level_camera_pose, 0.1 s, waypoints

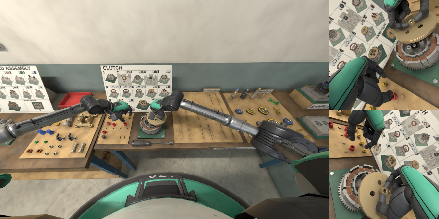R -40 503 357, 0 100 0, -66 0 75, 5, tips 19 32 107, 18 59 108, 6 45 63, -10 43 56, -22 42 51. L -214 517 356, 0 100 -1, -56 -1 -83, 20, tips 15 -22 125, 15 -71 126, 6 -44 75, -10 -40 66, -21 -39 60. Base. Head -3 51. Camera 596, 0 78 62, 100 0 0
R490626339500600500434500575005t500500500i500500500m500500500r500500500l500500500 L447629339500600499444499417020t500500500i500500500m500500500r500500500l500500500 B500500500 E500500

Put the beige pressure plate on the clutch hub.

R482626337500600500428500569000t500509495i502488493 Ll500500499 E500499
